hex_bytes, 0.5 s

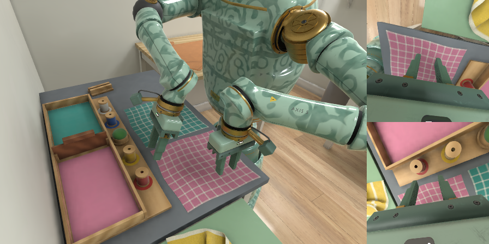R -62 449 451, -29 93 -22, -35 11 93, 46. L 130 457 402, 0 100 0, -88 0 -48, 33. Base. Camera 545, 2 61 79, 100 -4 0

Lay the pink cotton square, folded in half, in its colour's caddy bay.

69A909773700760C3C9BB800800800800800800B31800800800
